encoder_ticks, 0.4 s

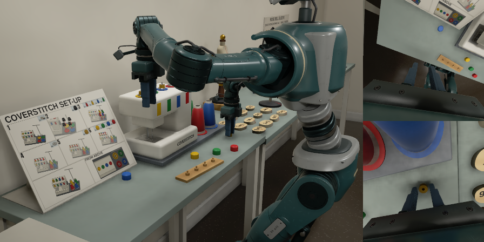R joints 72 59 -104 109 -110 66 -125, 390 -275 19, 1 0 -100, 0 -100 0, 31. L joints 115 80 -98 119 -78 102 -131, 356 356 299, 0 -1 -100, 16 -99 1, 30. Torso joints 378. Base. Camera -335 1295 599, 50 -81 -30, -85 -53 0
2870,2723,868,3286,796,2796,626,31,3353,2954,930,3399,1163,3205,562,30,378,0,0,2048

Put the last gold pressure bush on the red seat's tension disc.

2866,2721,867,3282,794,2792,625,31,3352,2953,930,3397,1163,3205,562,30,378,0,0,2048
